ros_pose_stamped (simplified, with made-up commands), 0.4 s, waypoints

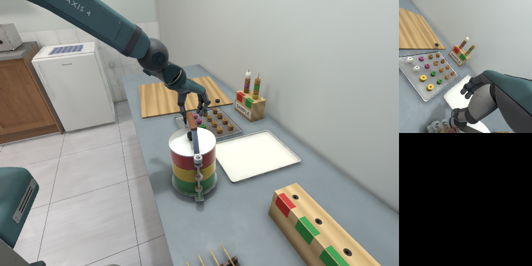R 240 -544 1040, 0 0 -100, 29 -96 0, 36, tips 19 19 125, 23 71 125, 6 71 125. Base. Camera -330 -410 1382, 78 -21 -58, -28 -96 -2
pose: {position: {x: 0.2402, y: -0.5442, z: 1.0399}, orientation: {x: -0.989, y: -0.146, z: 0.000, w: 0.001}}
gripper: {position: 0.0365}
thumb: {thumb_x: 0.0187, thumb_y: 0.0195, thumb_z: 0.1247}
index: {index_x: 0.0234, index_y: 0.0713, index_z: 0.1250}
middle: {middle_x: 0.0061, middle_y: 0.0706, middle_z: 0.1249}
base: {forward: 0.0000, left: 0.0000, turn_left: 0.000}

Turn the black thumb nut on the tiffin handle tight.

pose: {position: {x: 0.2493, y: -0.5573, z: 1.0394}, orientation: {x: -0.989, y: -0.149, z: -0.001, w: 0.001}}
gripper: {position: 0.0310}
thumb: {thumb_x: 0.0105, thumb_y: 0.0255, thumb_z: 0.1239}
middle: {middle_x: 0.0062, middle_y: 0.0711, middle_z: 0.1246}
base: {forward: -0.0002, left: 0.0000, turn_left: 0.000}
